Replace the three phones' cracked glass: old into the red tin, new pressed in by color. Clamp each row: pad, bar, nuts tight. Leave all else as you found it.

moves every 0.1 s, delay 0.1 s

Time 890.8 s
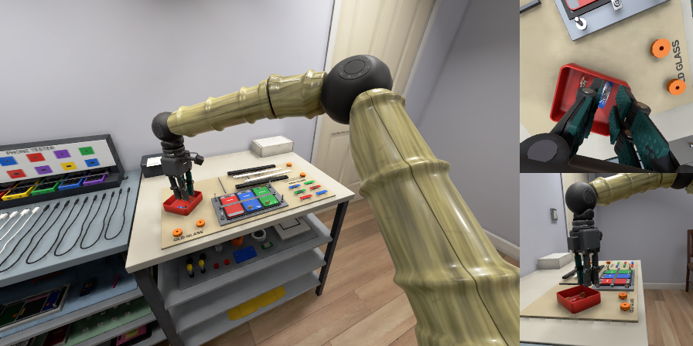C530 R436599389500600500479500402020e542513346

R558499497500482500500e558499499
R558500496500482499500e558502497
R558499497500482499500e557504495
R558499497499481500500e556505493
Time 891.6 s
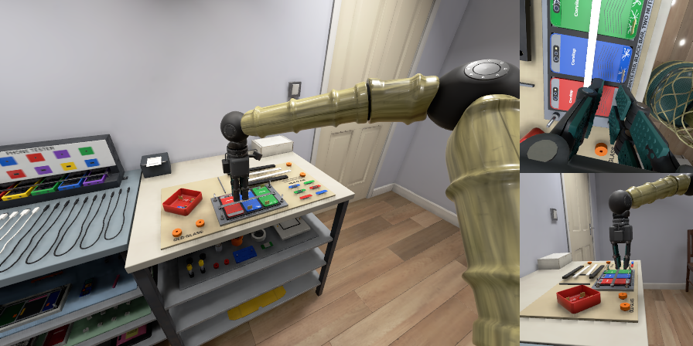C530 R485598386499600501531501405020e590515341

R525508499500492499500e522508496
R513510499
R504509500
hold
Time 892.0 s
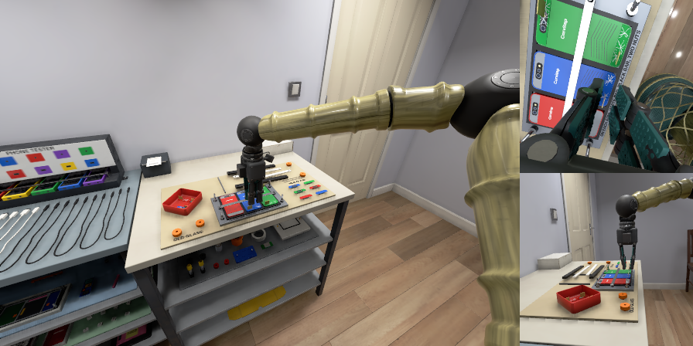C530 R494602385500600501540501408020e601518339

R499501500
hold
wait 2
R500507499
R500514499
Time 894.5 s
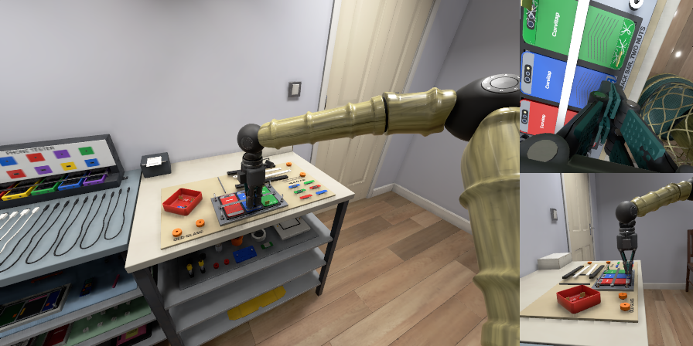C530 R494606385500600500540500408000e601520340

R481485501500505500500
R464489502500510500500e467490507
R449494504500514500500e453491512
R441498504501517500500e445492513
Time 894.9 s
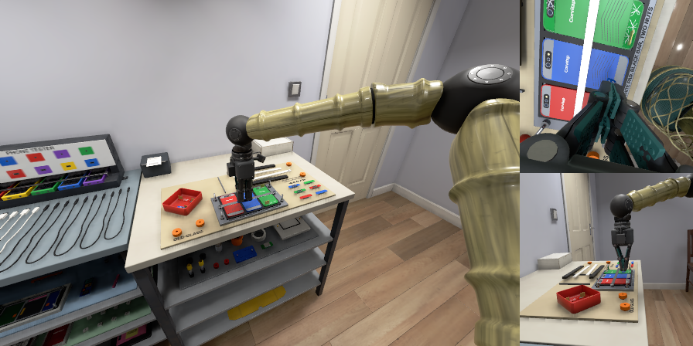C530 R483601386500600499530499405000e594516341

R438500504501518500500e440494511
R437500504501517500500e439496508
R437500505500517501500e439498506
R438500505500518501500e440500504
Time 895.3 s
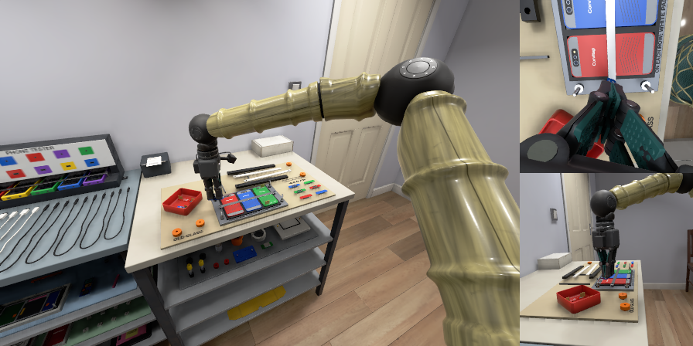C530 R456600388501600500505500400000e568514346

R439501504501518501500e441503502
R441502504501517501500e443505500
R450504504501514501500e450507499
R461509503501511501500e462509499
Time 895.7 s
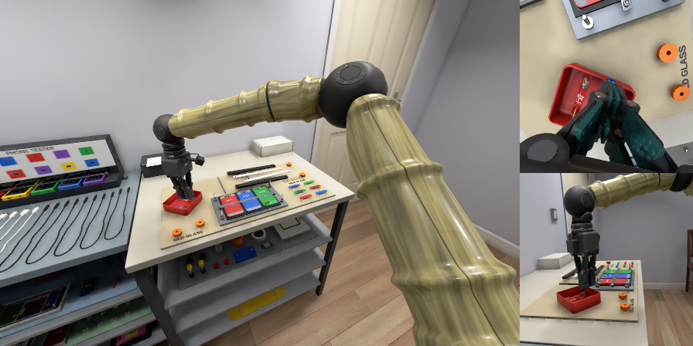C530 R430601390501600499479499402000e541515347

R479518502501507501500e478511502
R494525501e492511505
R501522500
R501513500500500500510
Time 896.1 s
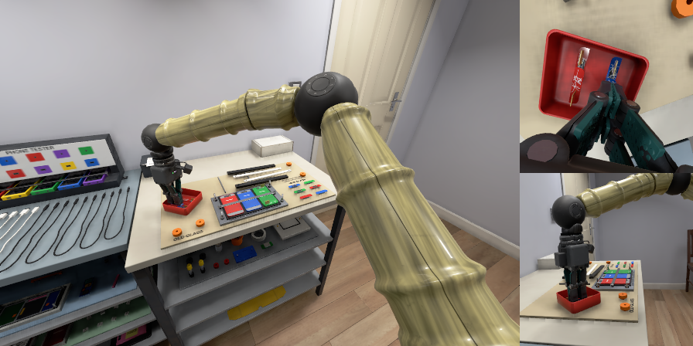C530 R423609391500600500471500404000e530519348

R500505500
R500502500500500500506
hold
hold
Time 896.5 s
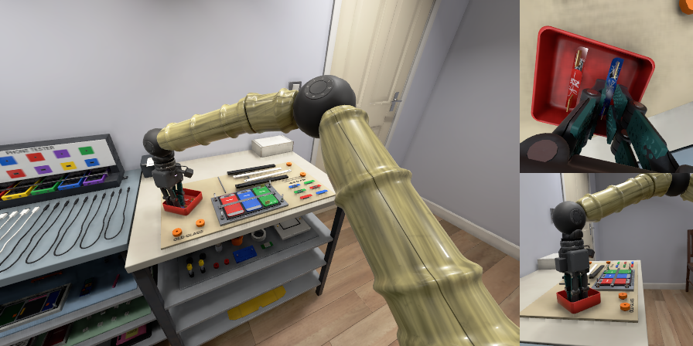C530 R423612391500600500471500404007e529521348

hold
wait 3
R500494500
R500485500
R501472500500499500500
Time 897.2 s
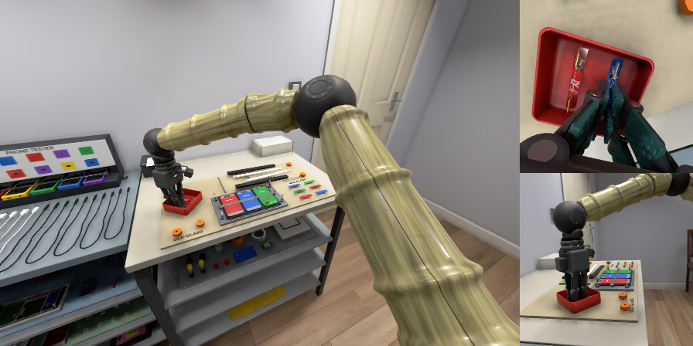C530 R423611391500600500471500404007e530520348

R506465502500498500514e509488495
R524473508500493500500e526492500
R544489516500488500500e541497505
R555497520500486500500e549501506
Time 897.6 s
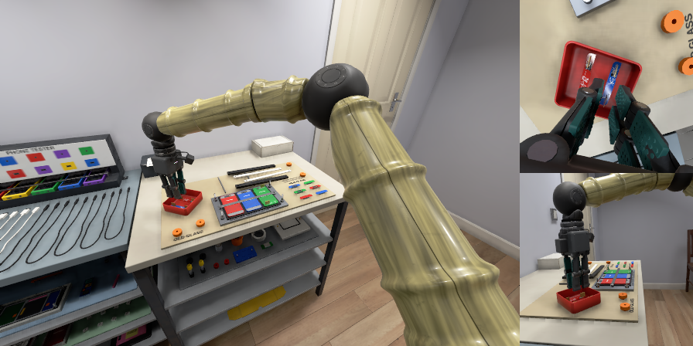C530 R427599393500600500476500403021e535516347

R556499519500485500500e550504505
R555500518499485500500e549505504
R556500519499485500500e547505502
R556500520500485499500e546508501
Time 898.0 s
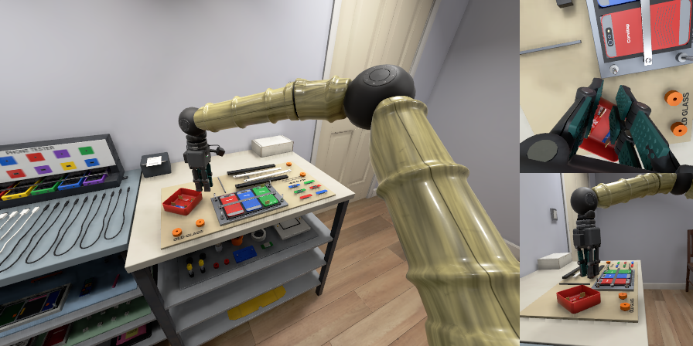C530 R451598401499600500498500400021e557517349

R555500519500485499500e545509499
R554499519500486500500e544509497
R554499518500486500500e542509496
R550500517500487499500e537509496
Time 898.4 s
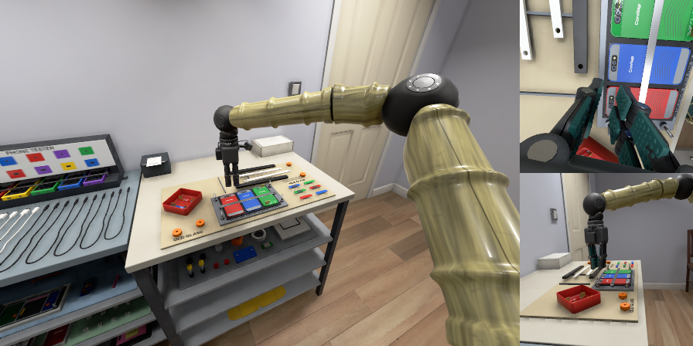C530 R476598409499600500520500402021e577521348

R544501516500488499500e531508496
R534504512500490499500e524509497
R524507508500493500500
R512509504
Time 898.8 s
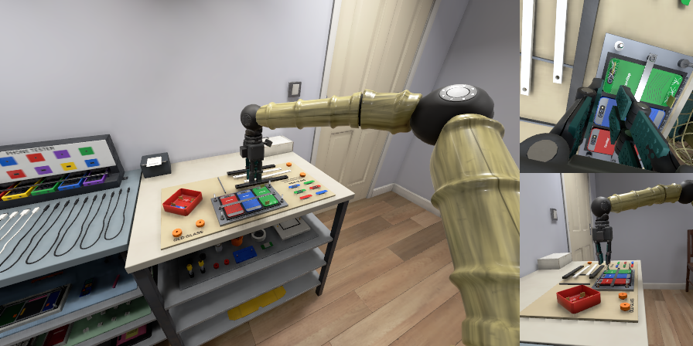C530 R495599416500600500538500407021e592525347

R504508502
R500505500501500499500
hold
hold
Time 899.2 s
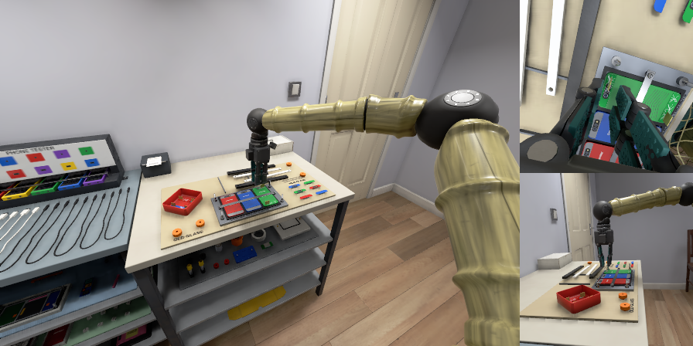C530 R499602417500600500540500408021e594527347

hold
hold
R499507500
R500514500
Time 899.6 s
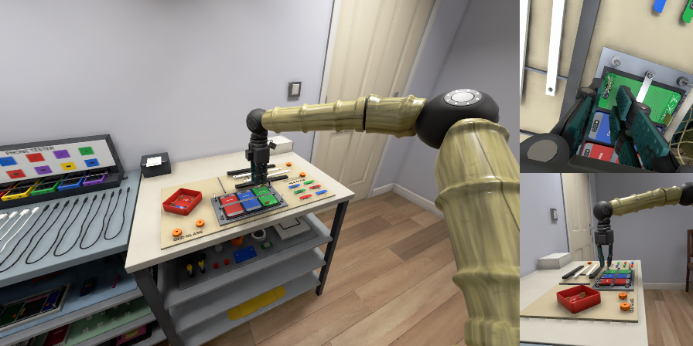C530 R499603417500600501540501408021e594526347

R500516500
R500512500
R500506499
hold
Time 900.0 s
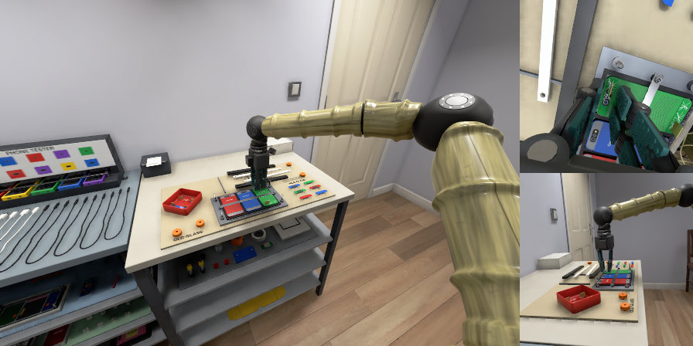C530 R499609417500600501540500408021e594528348

R500500500
R500500500500500500479
hold
hold
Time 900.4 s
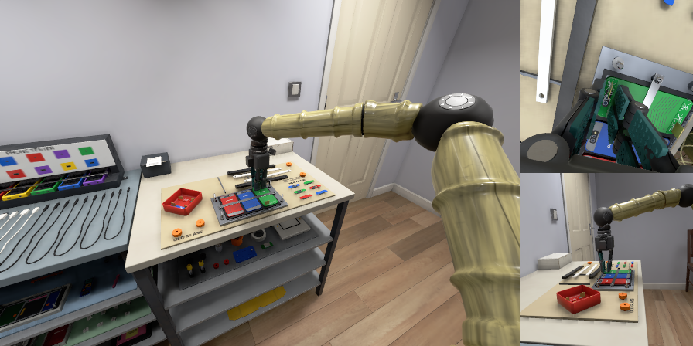C530 R499609417500600501540500408007e594528348

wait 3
R500498500
R500496500
R500494500
R500491500e501499499
R499489499e500498499
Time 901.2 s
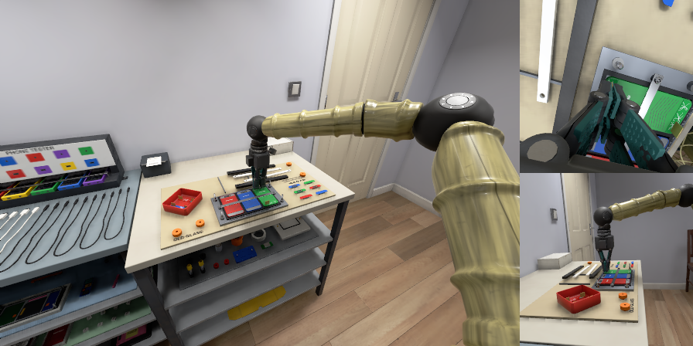C530 R499608417500600500540500408000e594528347

R496486499500501500500e497495499
R482483494500505500500e487490500
R465483488500510500500e475487501
R451490483500514499500e463486503
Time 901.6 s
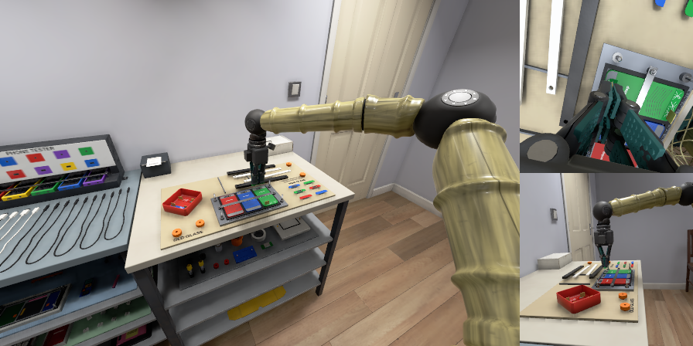C530 R495602416500600500537500407000e592526347

R443497481500517500500e457488505
R441500480500518500500e454490505
R440500480500518500500e452491503
R440500480500518501500e451491501
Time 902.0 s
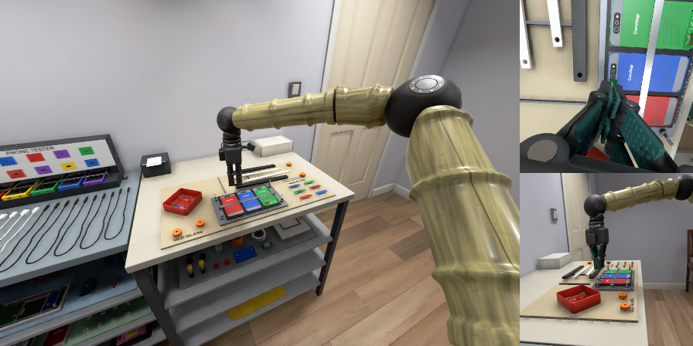C530 R472599408501600500514500401000e574520349

R440500480500517501500e450492499
R442500480500517501500e450494498
R445501481500516500500e452496497
R454506484500514500500e460500497
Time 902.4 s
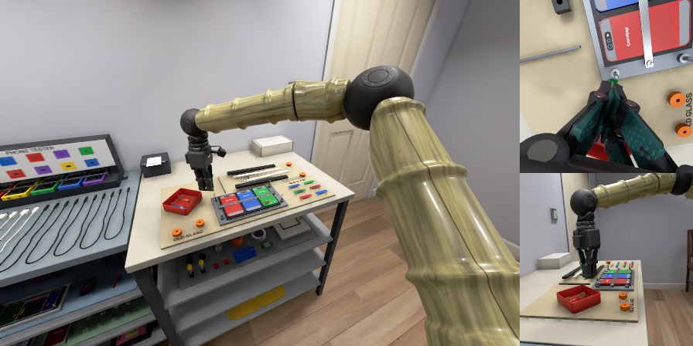C530 R446599400500600500487500401000e552517349

R466514488500511501500
R482523493500506501500
R494526498
R499521500
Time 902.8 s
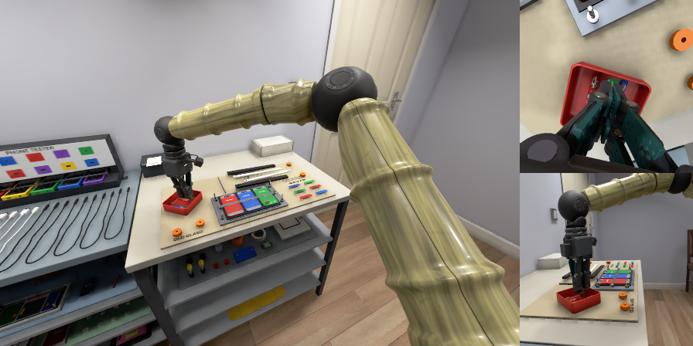C530 R431605394500600500471500404000e537518348

R500513500500500500510
R500506499500500500500
R500502499500500500506
hold
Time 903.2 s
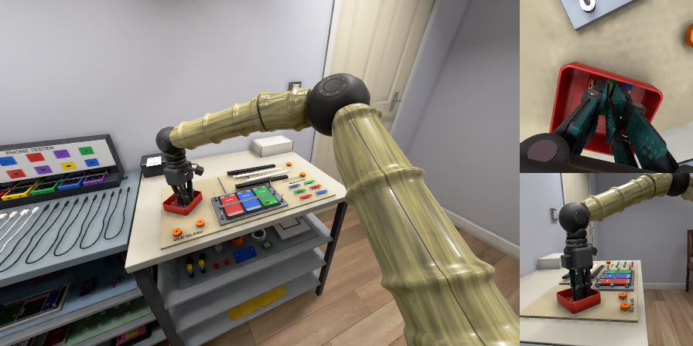C530 R431612394500600500471500404016e536520349

hold
hold
hold
hold
R500493500e503500501
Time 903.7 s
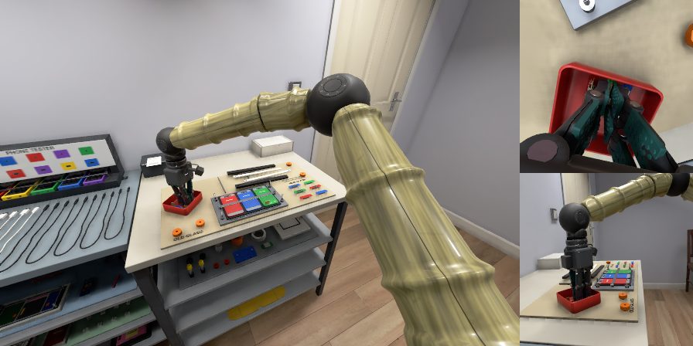C530 R431612394500600500471500404007e536520349

R500485500
R501474500
R505466500500498500514
R525473500500493500500e528488495
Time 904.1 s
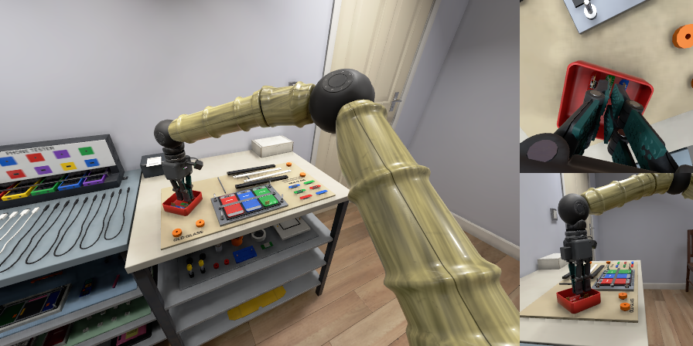C530 R431604394500600500471500404007e537518348

R547487499500488500500e548493499
R559497500500486500500e557496499
R559499499500485500500e558498498
R558500498500485500500e557500497
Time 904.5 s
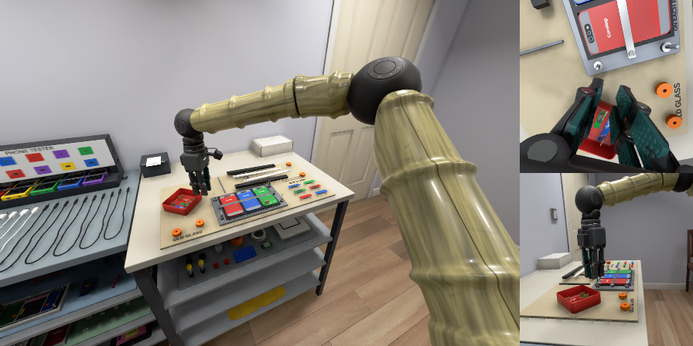C530 R451598394500600501488501401021e554514347

R559500499499485500500e556502494
R559501499499485499500e555505492
R558501498500485499500e554507491
R558500498500485499500e554507488
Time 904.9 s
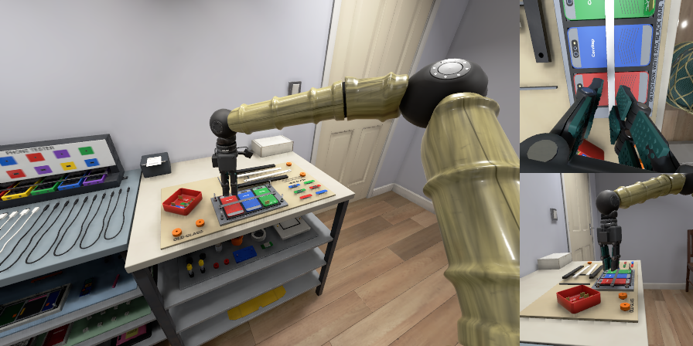C530 R476598393500600501511501401021e579514344

R558500498500485499500e552508486
R553500499500486499500e547509486
R546500499500488499500e540509487
R536504499499490499500
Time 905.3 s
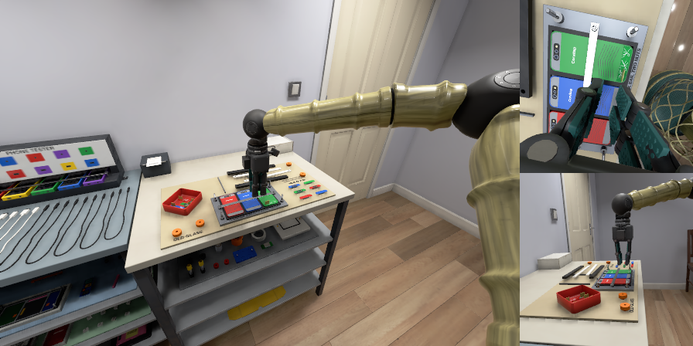C530 R500598393500600501532501405021e602518338

R526508500499493500500
R513510500
R503508500500499499500
R499504500
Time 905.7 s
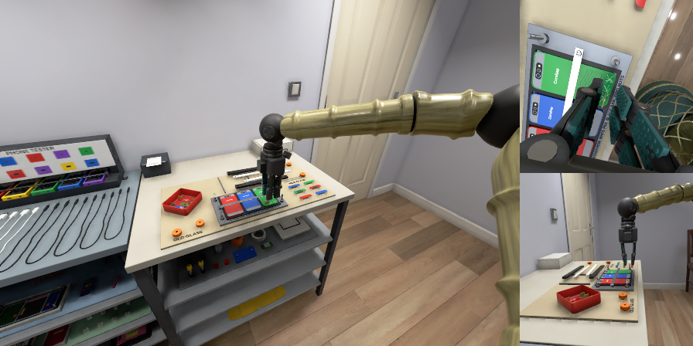C530 R509602392499600500540500408021e613522335

hold
hold
R500500500
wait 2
R500507500
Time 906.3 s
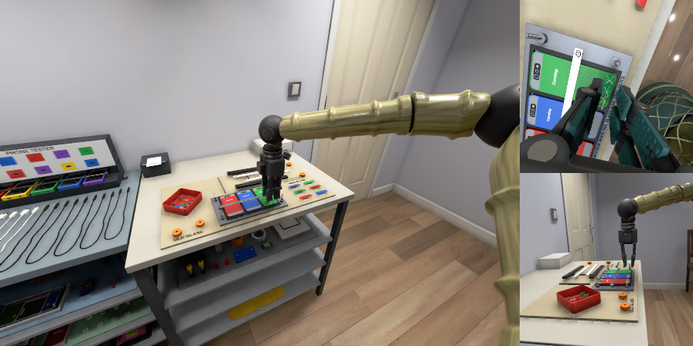C530 R509602392500600500540500408021e612522335

R500515500
R499516500
R499512500e501508504
R499507499e502507503
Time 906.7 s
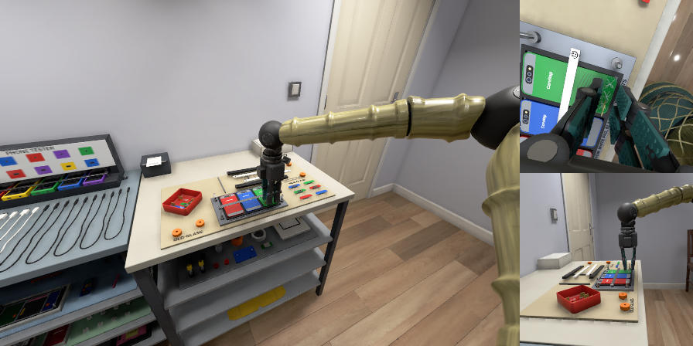C530 R509607392501600500540500408021e612523336

Re502502500
hold
R500499500500500500479
hold
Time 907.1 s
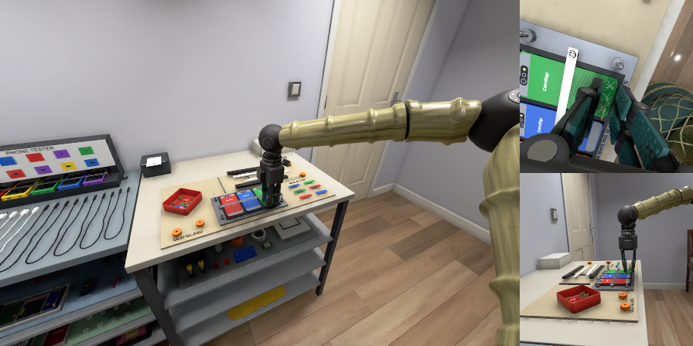C530 R509609392500600500540500408021e612525337

hold
hold
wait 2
R499498500
R499496500
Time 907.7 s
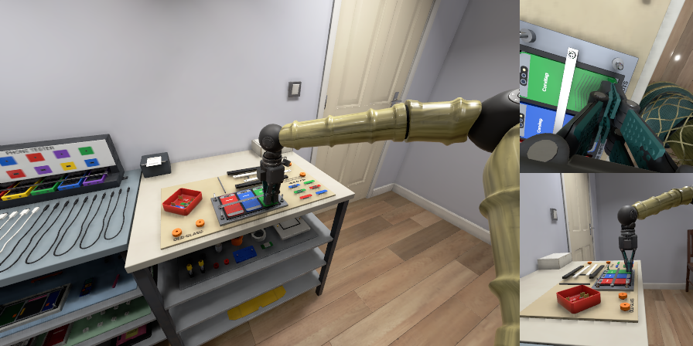C530 R509609392500600500540500408000e612525337

R499494500
R500493499
R499490499
R496486500500501500500
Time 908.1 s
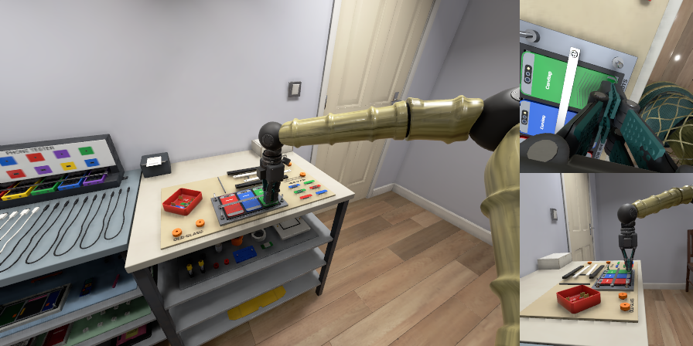C530 R509607392500600500540500408000e612524336

R482483501500505500500
R465483502500508500500e471489509
R449490502500511500500e457490515
R440497502500514500500e447490517
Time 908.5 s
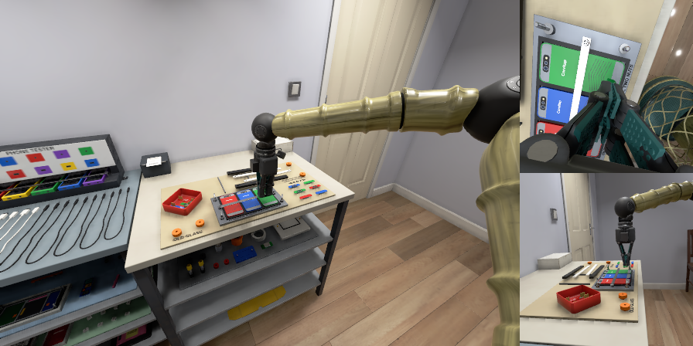C530 R501600393500600500534500406000e605519338

R437500502500515500500e442491516
R436500502500515500500e442493514
R437501502500515501500e442496512
R437501503501515501500e442498509
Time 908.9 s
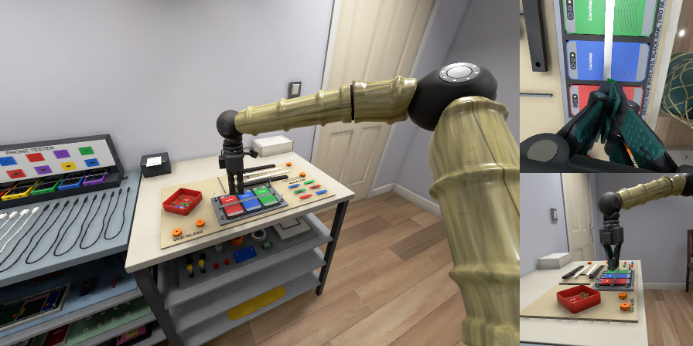C530 R475599394501600500513499401000e581516345

R437501503501515501500e441499506
R437500502501515500500e440501504
R439500503501515500500e441504502
R442501503500514501500e444506500
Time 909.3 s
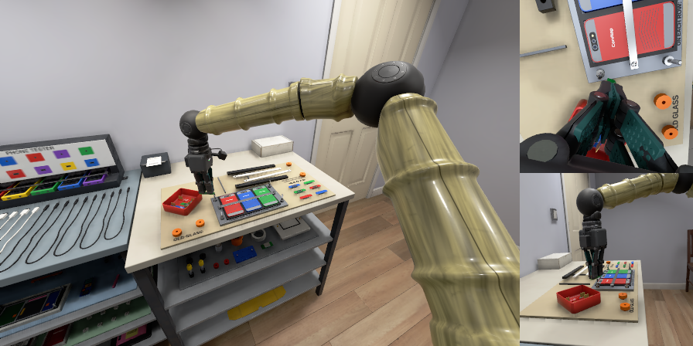C530 R447599395501600500490500400000e554515348

R452507502500512501500e454508500
R464514501501509501500e465510501
R480522502501505501500e480512503
R493526502e492512505
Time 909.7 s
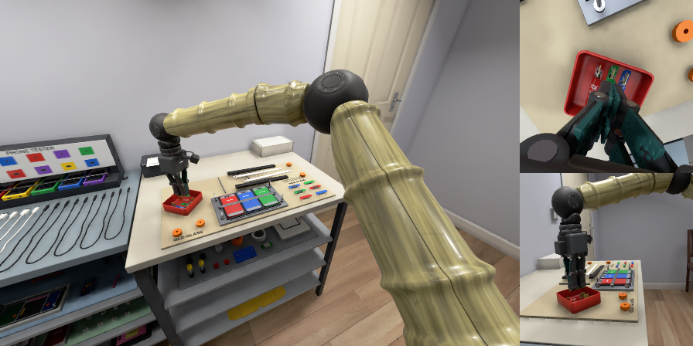C530 R426602396501600500473500404000e533519348

R500522500e499509505
R501514500500500500510e500506503
R500506500
R500502500500500500503
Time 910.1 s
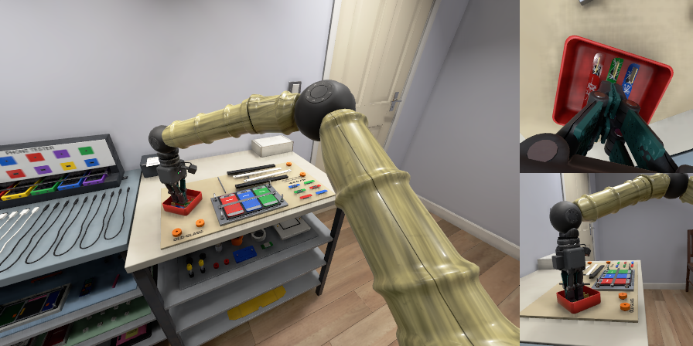C530 R424611396500600500471500404006e530523350

hold
hold
R500499500
hold
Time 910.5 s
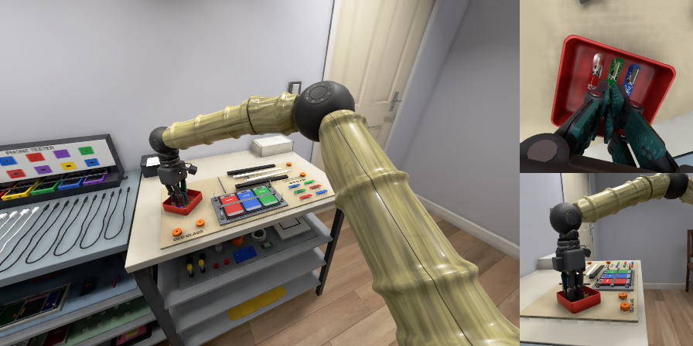C530 R424612396500600500471500404007e530523350

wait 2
R500493500
R501484500
R503471500
R509464502500499500517e512486495
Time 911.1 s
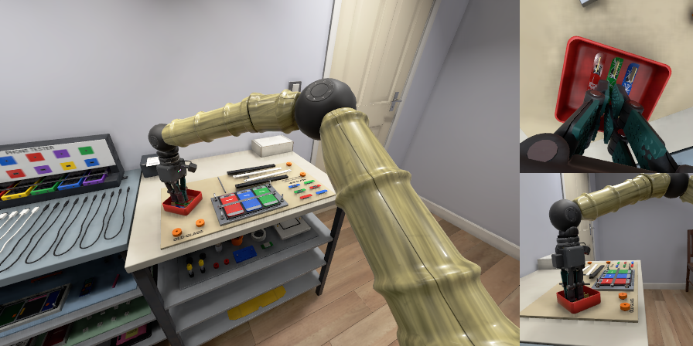C530 R424608396500600500471500404007e531521349

R529474506500495500500e530489499
R551490510500492500500e547493502
R561499513500491500500e555497503
R561500512500491500500e555499501
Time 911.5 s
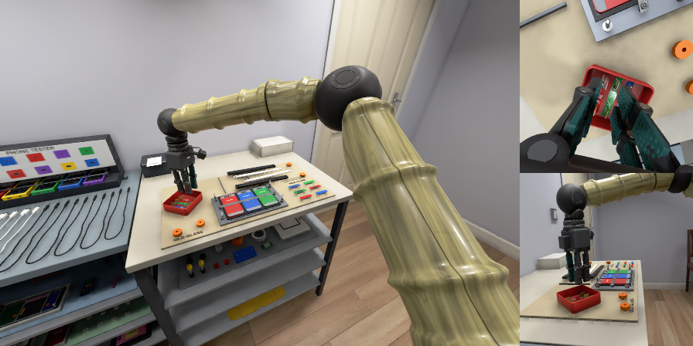C530 R437598399500600500477500403024e543517348

R560500512500491500500e553501500
R561500512499491500500e552502498
R561500512499491499500e551503496
R560500512500491499500e549505494
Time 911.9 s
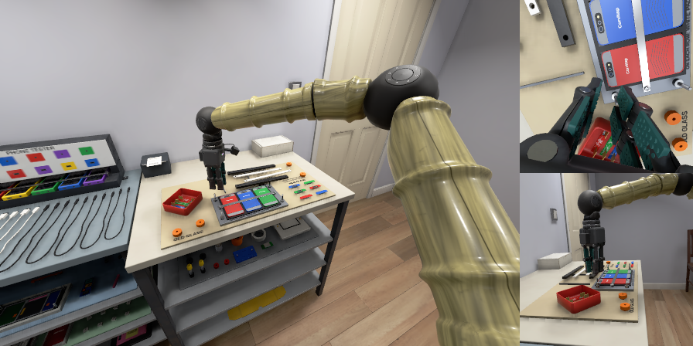C530 R463598404499600500491500400024e567517348

R560500512500491500500e548506492
R560499512500491500500e547507491
R560499512500491499500e545508490
R560499513500491499500e543509489
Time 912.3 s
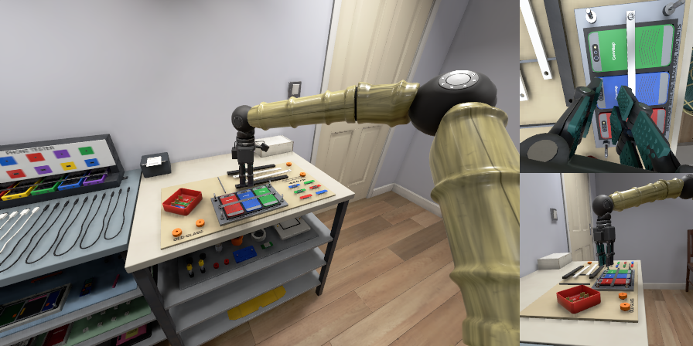C530 R490598409499600500505500400024e589519344

R560500512500491499500e542510487
R560500512500490500500e540510486
R559499512500491500500e538511486
R559499512500491499500e536511486
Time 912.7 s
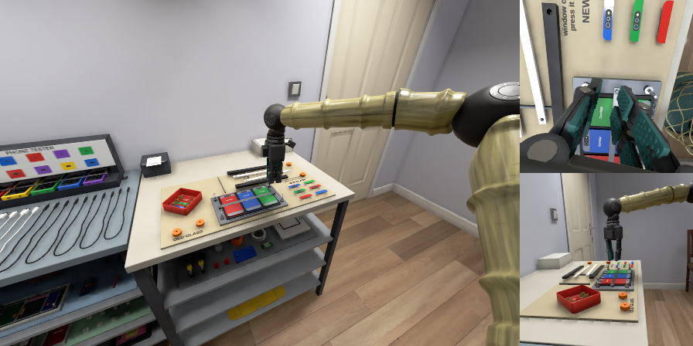C530 R517598414499600500519500402024e608523339

R560500512500491499500e534511485
R559500512500491499500e532512485
R555499512500492500500e528512486
R549501510500493500500e523511488
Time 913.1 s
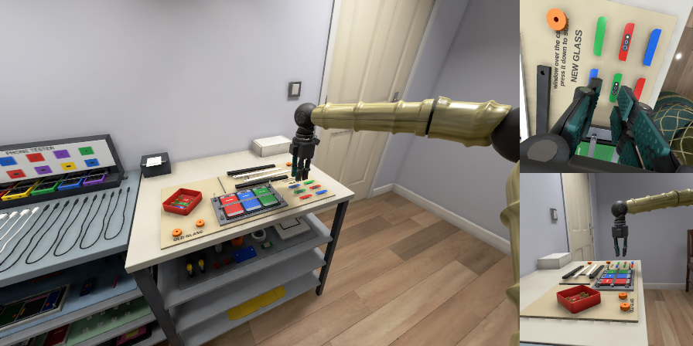C530 R543598420500600500533500405024e624529332

R533510506500495499500e515510493
R516519503500497499500e508510499
R505519502
R500513500
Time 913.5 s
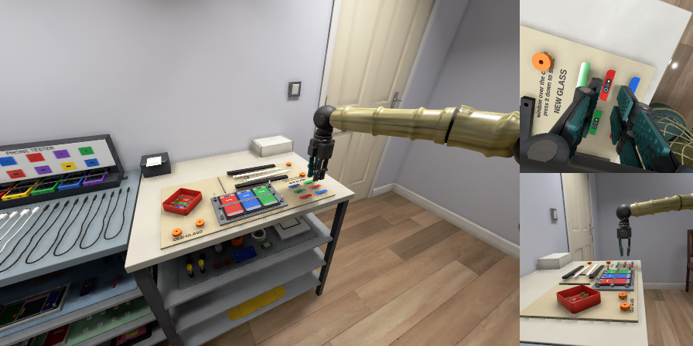C530 R558602423499600500540500408024e631534328

R499505499
hold
hold
R499500500
